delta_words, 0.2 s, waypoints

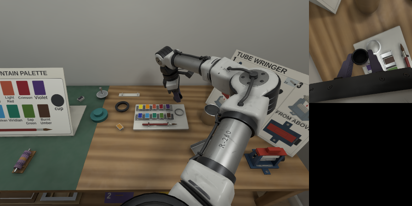R 119 511 557, 34 94 -4, -16 1 -99, 37. Base. Head 0 45. Camera 598, 0 71 71, 100 0 0

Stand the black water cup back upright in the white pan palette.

R up 1 near 10 ccw 14 tipright 9 close 10 B500500500
